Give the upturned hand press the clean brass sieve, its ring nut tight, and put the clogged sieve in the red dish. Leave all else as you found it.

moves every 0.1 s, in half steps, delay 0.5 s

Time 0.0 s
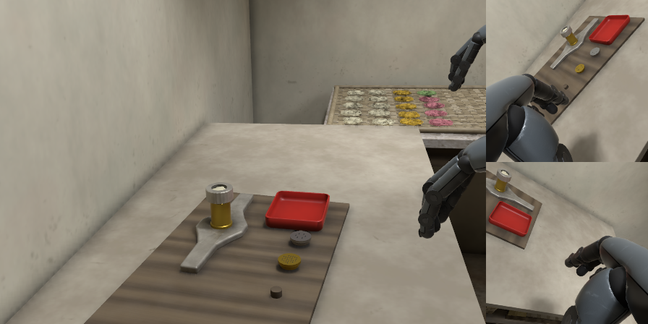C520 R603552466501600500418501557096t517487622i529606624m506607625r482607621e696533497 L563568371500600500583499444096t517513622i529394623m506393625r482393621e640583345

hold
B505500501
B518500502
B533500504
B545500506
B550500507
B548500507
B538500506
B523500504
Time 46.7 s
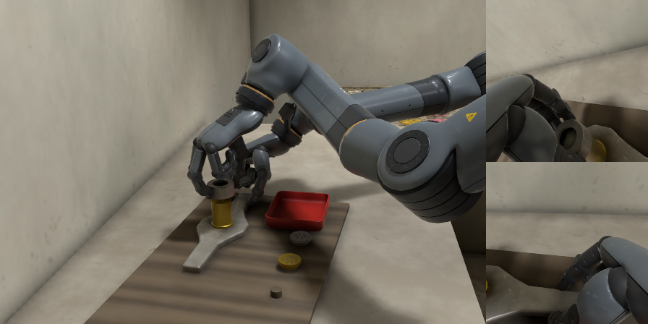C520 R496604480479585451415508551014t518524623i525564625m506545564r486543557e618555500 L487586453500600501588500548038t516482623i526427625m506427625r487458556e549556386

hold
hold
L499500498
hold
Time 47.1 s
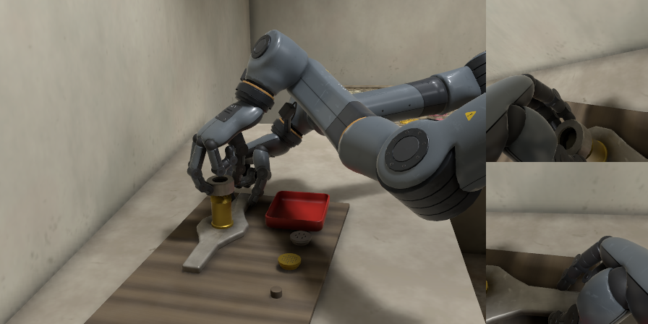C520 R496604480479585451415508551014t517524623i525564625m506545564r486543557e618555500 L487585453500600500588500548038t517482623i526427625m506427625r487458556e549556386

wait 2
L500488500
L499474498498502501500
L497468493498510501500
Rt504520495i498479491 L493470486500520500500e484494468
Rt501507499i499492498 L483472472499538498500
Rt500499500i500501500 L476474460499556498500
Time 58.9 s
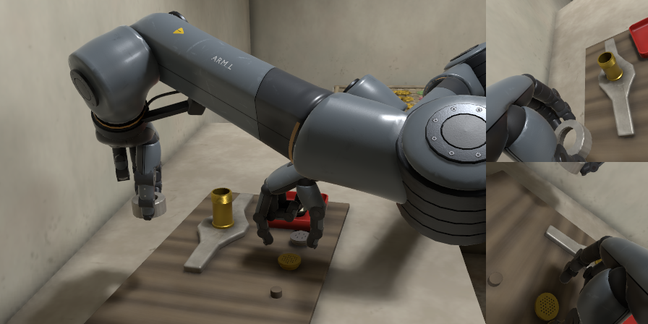C520 R514595423501600500408501539030t517514623i526578625m506544574r487540567e601549479 L465574414500600500515500401038t516482624i526427625m506427625r486457556e540539344

R497524499
R497526499
R500524500
R500522500
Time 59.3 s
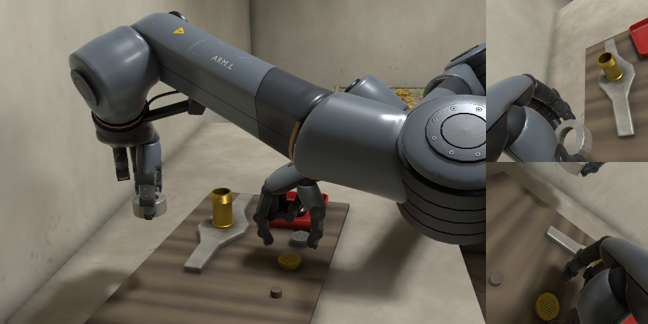C520 R514595423501600500408501539030t517514623i526578625m506544574r487540567e601549479 L465574414500600500515500401038t517482624i526427625m506427625r486457556e540539344

R500520500
R500518500
R500514500
R502508499
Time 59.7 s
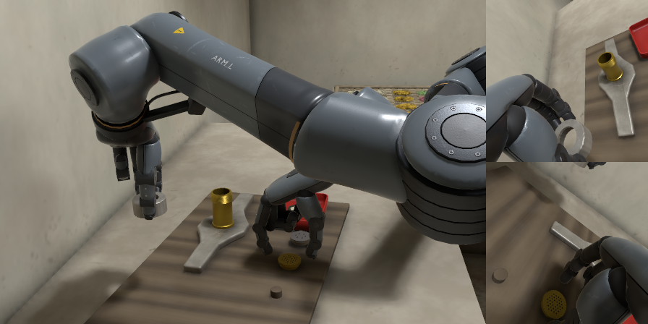C520 R514600423501600500408501539030t517514623i526578625m506544574r487540567e602551477 L465574414500600500515500401038t517482624i526427625m506427625r486457556e540539344

R502508499
hold
Rt500500501
hold
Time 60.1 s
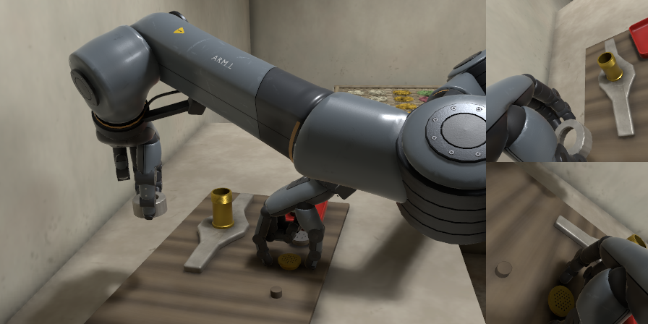C520 R514604423500600500408501539030t517514623i526578625m506544574r487540567e602552477 L465574414500600500515500401038t517482624i526427625m506427625r486457556e540539344

R500502500
R500498500501500497500t500502500i500498500
R502496499t500508500i499492500 Lt501484497
Rt500502499i500499500
Rt501506499i500495499m500500499r500500499
Rt500501500i500499500m500500501r500500501
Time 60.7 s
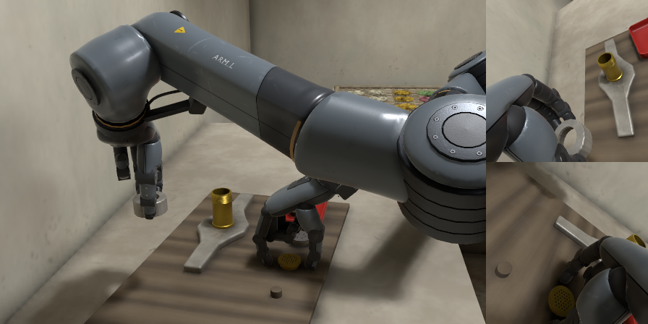C520 R514604423500600499408501539030t517515624i526578625m506544574r487540567e602552477 L465574414500600500515500401038t517482624i526427625m506427625r486457556e540539344

Rt500503500i500496500r500500501
Rt500503501i500497501m500500501r500500501
R500500500t500504500i500496500
Rt500501500i500499500
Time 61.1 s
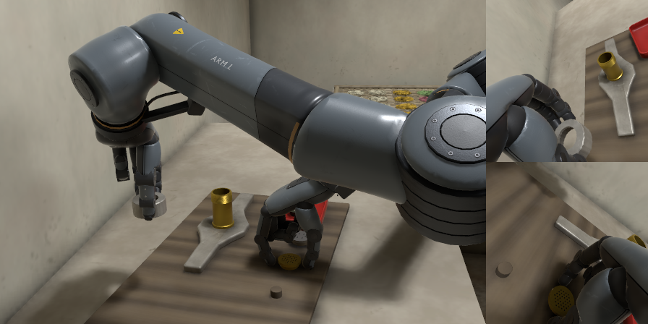C520 R514603422501600500408501539023t517519623i526574625m506544574r487540567e602552476 L465574414500600500515500401038t517482624i526427625m506427625r486457556e540539344

Rt500503499i500497499m500500499r500500499
Rt501507498i500493498m500500497r500500497
Rt501510498i499491498
Rm500500497r500500497
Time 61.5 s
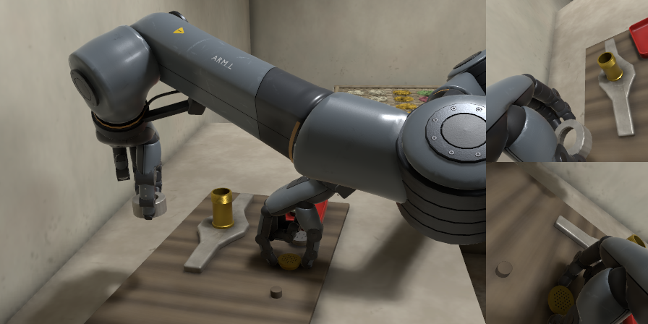C520 R514603422501600500408501539019t517522624i526570625m506544575r487540567e602552476 L465574414500600500515500401038t517482624i526427625m506427625r486457556e540539344

Ri499491498m500500497r500500497
R500498500t501509499i499490498m500500497r500500497
R500492500m500500497r500500497
R500484500m500500497r500500497
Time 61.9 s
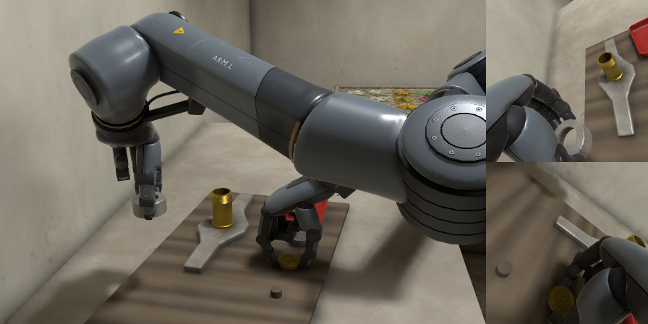C520 R514603422501600500408501539016t517524623i526569624m506544573r487540565e602552476 L465574414500600500515500401038t517482624i526427625m506427625r486457556e540539344

R500476500e495488508
R501470502t502510498m500500497r500501497
R501472502
R500480500m500500497
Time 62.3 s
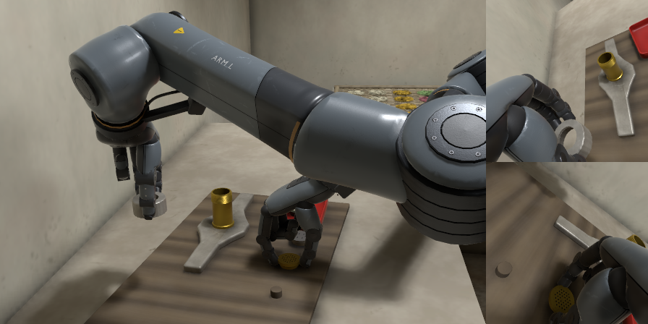C520 R514603422501600500408501539016t516524623i525568625m506544569r487540561e602551477 L465574414500600500515500401038t517482624i526427625m506427625r486457556e540539344

R500490500m500501498r500501499
hold
hold
hold
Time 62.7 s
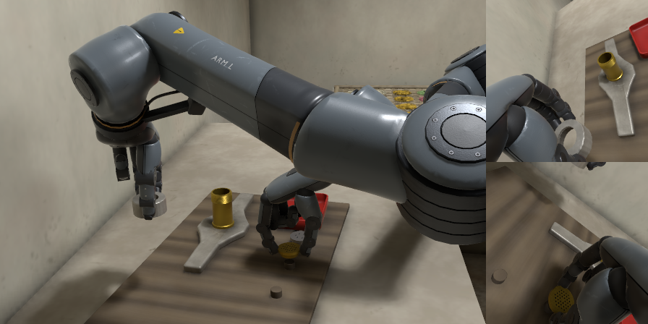C520 R514597422501600500408501539016t516524624i525568625m506544566r487541558e601549478 L465574414500600500515500401038t517482624i526427625m506427625r486457556e540539344

R494488513
R485476527
R471462543
R465452554
R460448564
